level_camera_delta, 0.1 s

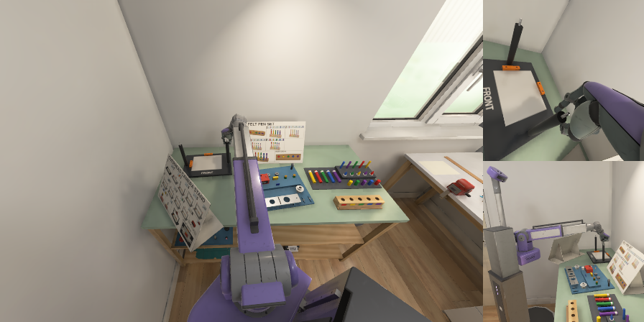R -94 646 854, 0 100 0, -63 0 78, 0, tips 2 37 122, 28 58 122, 6 36 80, -8 31 74, -18 32 65. Base. Head -49 44. Camera 1667, 0 69 72, 100 0 0

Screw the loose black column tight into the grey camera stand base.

R500500500500500500501t512510498i495491497m500499500r500500500l500500499 B500500500
